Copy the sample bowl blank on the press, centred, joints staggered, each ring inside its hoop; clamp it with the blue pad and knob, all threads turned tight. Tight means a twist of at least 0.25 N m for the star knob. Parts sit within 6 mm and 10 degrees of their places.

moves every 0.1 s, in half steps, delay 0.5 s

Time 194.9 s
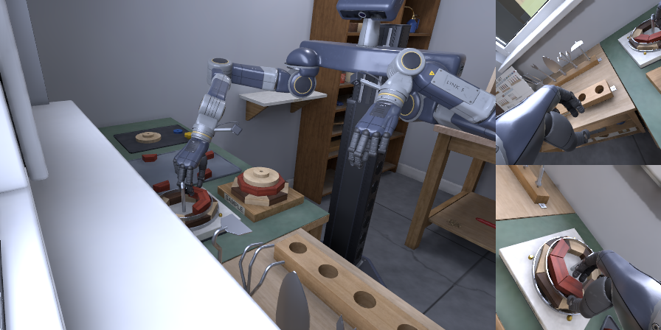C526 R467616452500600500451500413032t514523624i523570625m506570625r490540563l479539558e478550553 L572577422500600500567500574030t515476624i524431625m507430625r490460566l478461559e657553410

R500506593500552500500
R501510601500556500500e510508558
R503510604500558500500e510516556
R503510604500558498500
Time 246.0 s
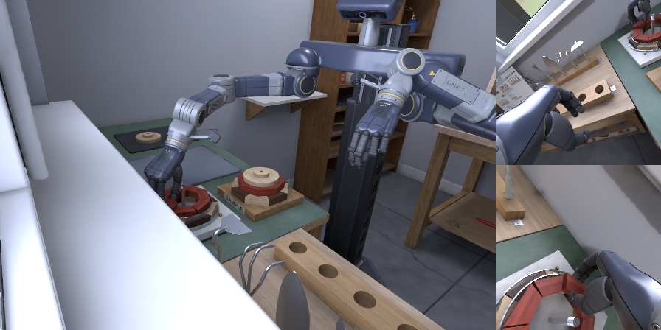C526 R454613427500600500448500415021t514530624i522567625m507566625r490543555l478542551e482560528 L572577422500600500567500574030t515476624i524431625m507430625r490460566l478461559e657553410

R500506500
R498502500
hold
R502498500
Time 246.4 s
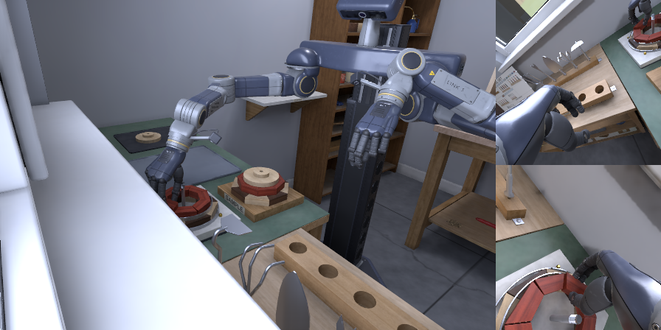C526 R454614427500600500448500415021t514530624i522566625m507566625r490543555l478542551e482561528 L572577422500600500567500574030t515476624i524431625m507430625r490460566l478461559e657553410

Rt502521493i500489497m499488496
Rt501500500i500499500m500499500
Rt500499500i500502500m500501500
Rt500498500i499503500m500503500
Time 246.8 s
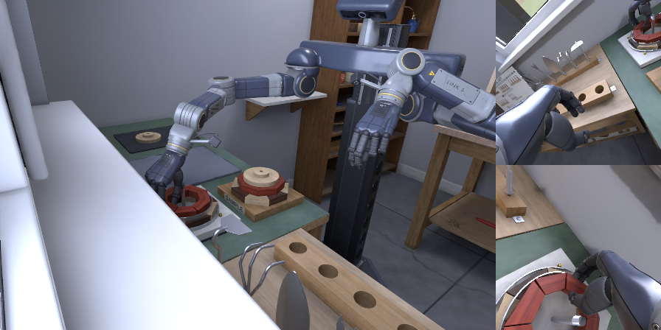C526 R454616427500600500448500415021t514530624i522566625m507566625r490543555l478542551e482562527 L572577422500600500567500574030t515476624i524431625m507430625r490460566l478461559e657553410

Rt500498500i499504500m500504500
Rt500497500i500503500m500503500
hold
Rt500497500i501499500r500498504l500498504
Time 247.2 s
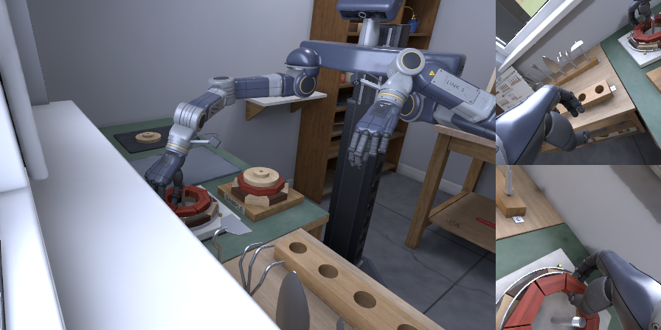C526 R454616427500600500448500415024t514528624i523567625m506567626r490543555l478542551e482562527 L572577422500600500567500574030t515476624i524431625m507430625r490460566l478461559e657553410

Rm500499499l500499503
Rt501499500r500498507l501498506
Rl500499503
Rr500500502l500500503
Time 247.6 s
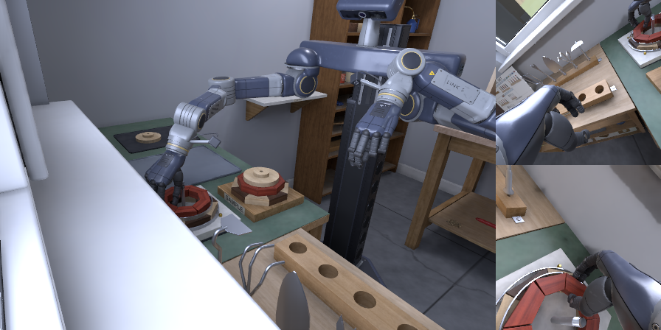C526 R454616427500600500448500415031t514525624i523571625m507571626r490543555l478542551e482562527 L572577422500600500567500574030t515476624i524431625m507430625r490460566l478461559e657553410

Rr500500502l500500502
R502488502r500500502
R502466502
R499440508r500500502l501500501e497468504
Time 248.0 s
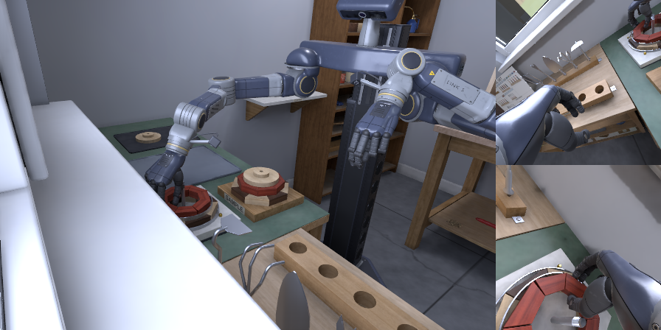C526 R454616427500600500448500415032t515523624i523570625m506570625r490541562l478540556e482562527 L572577422500600500567500574030t515476624i524431625m507430625r490460566l478461559e657553410

R495420521e495456509
R485430546500504500500t500491500i500509500m500509500
R474464577500512500500t500486500i500514500m500514500r500499501l500499501
R467494596500518500500
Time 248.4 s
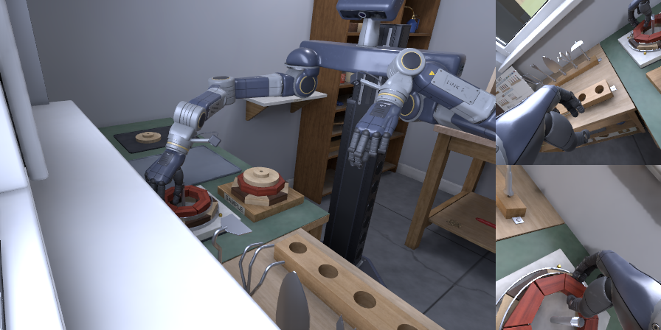C526 R454613427500600500448500415032t515523624i523570625m506570625r490541564l478540558e482560527 L572577422500600500567500574030t515476624i524431625m507430625r490460566l478461559e657553410

R465506602500518500500e489500585
R466512602502516500500e495498584
R466512602502514498500e500500579
R466510602500514498500e505504578
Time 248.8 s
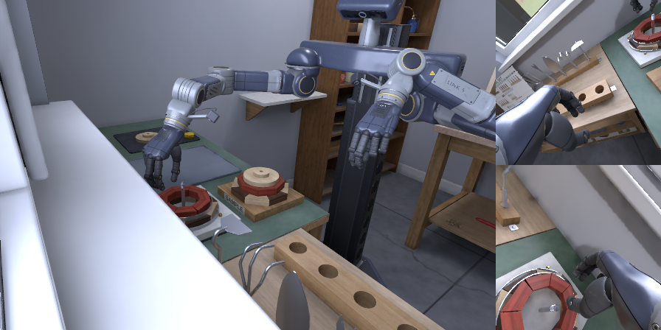C526 R450600436500600500444500417046t515516624i523577625m507578625r490541566l479539559e480553536 L572577422500600500567500574030t515476624i524431625m507430625r490460566l478461559e657553410

R466508602500516500500e509508576
R466510602500516500500e513506573
R467510600500516500500e518506571
R465510600500516500500e519508563
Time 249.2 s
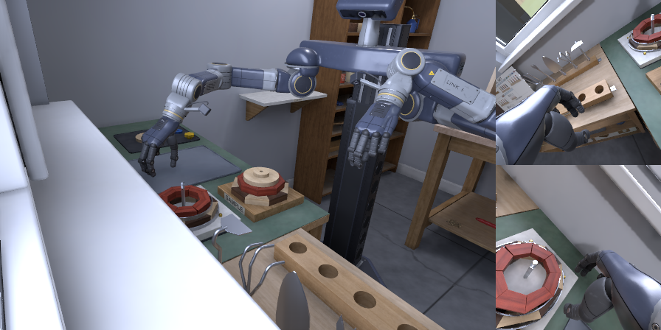C526 R442602458500600500434500425059t515509624i523584625m507584625r490540566l479539560e478553555 L572577422500600500567500574030t515476624i524431625m507430625r490460566l478461559e657554410

R465510600500514500500e523508562
R466510602502514500500e526508558
R467510600502516500500e526508554
R467510600500516500500e527508551
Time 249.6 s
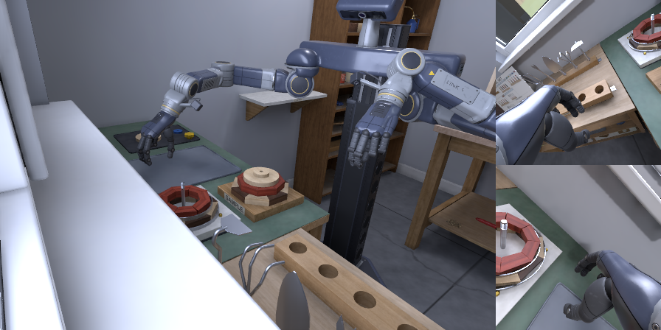C526 R435604481500600500425499433060t515509624i523584625m507584625r490540566l479539560e481554573 L572577422500600500567500574030t515476624i524431625m507430625r490460566l478461559e657553410

R467510600500516500500e529508547
R467508600500516500500e526510540
R467508600500516500500e529510539
R466510602500516500500e527512534
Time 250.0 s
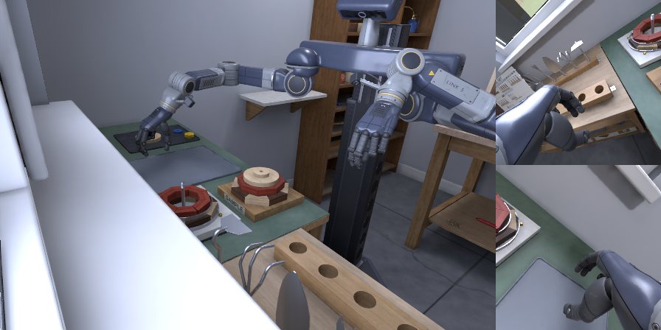C526 R427607502499600500418500442060t515509624i523584625m507584625r490540566l479539560e487556587 L572577422500600500567500574030t515476624i524431625m507430625r490460566l478461559e657553410

R467508600500516500500e526510530
R467512600500516500500e521512523
R465508600500514500500e519512519
R466508602502516500500e514508514
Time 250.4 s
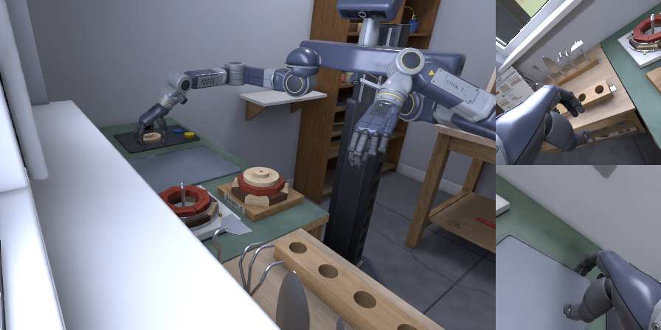C526 R419609525500600500412500453060t515509624i523584625m507584625r490540566l479539560e493558597 L572577422500600500567500574030t515476624i524431625m507430625r490460566l478461559e657554410

R469510600502516500500e512506512
R467510600500516500500e509508507
R467508600500516502500
R467508600500516502500
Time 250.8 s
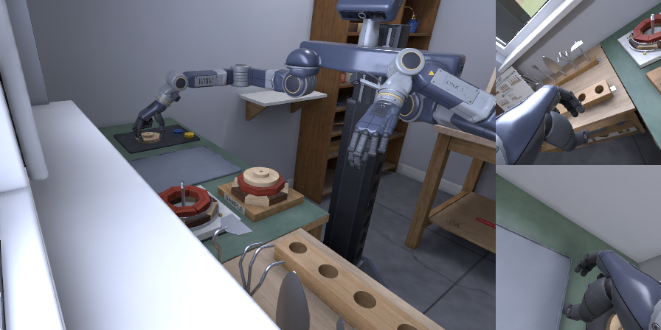C526 R411612546500600499407500463060t515509624i523584625m507584625r490540566l479539560e499561603 L572577422500600500567500574030t515476624i524431625m507430625r490460566l478461559e657553410

R467508600500516500500
R467508596502516500500
R470508595502514500500e481502479
R477514575502512502500e481502481
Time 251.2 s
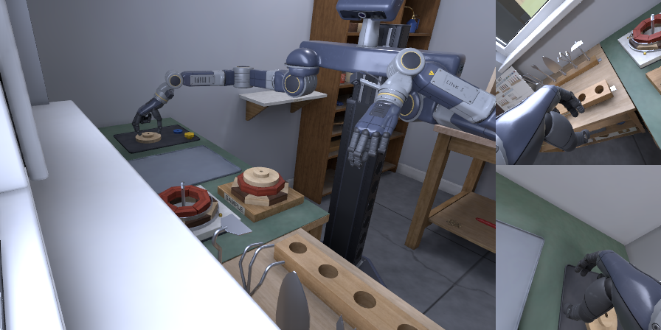C526 R403614569500600500403500475060t515509624i523584625m507584625r490540566l479539560e501563605 L572577422500600500567500574030t515476624i524431625m507430625r490460566l478461559e657553410

R485520546500508502500e487508482
R494518523e490506488
R499508508e495504493
hold
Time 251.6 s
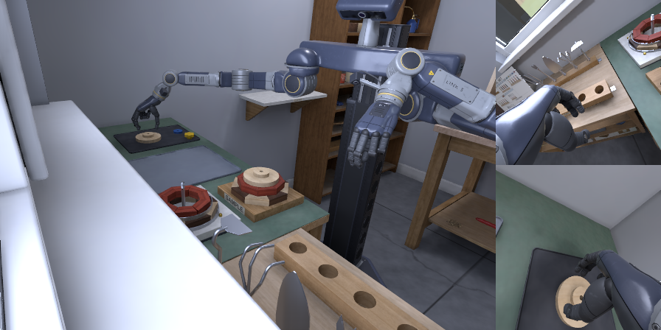C526 R395617590501600500401501486060t515509624i523584625m507584625r490540566l479539560e498565601 L572577422500600500567500574030t515476624i524431625m507430625r490460566l478461559e657553410

hold
hold
hold
hold
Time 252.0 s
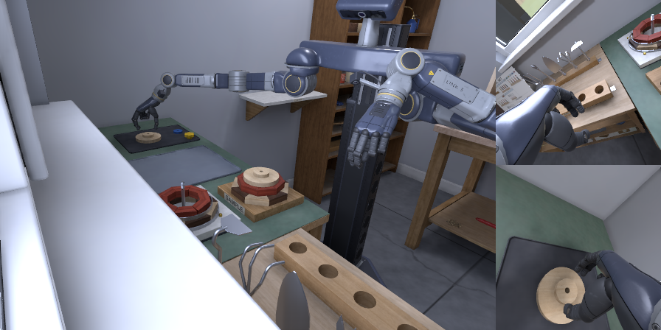C526 R393620597500600499401500490060t515509624i523584625m507584625r490540566l479539560e496566599 L571577422500600500567500574030t515476624i524431625m507430625r490460566l478461559e657553410

R502496498
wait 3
R507510497502502500500
R509524495
R509530497
R504526501
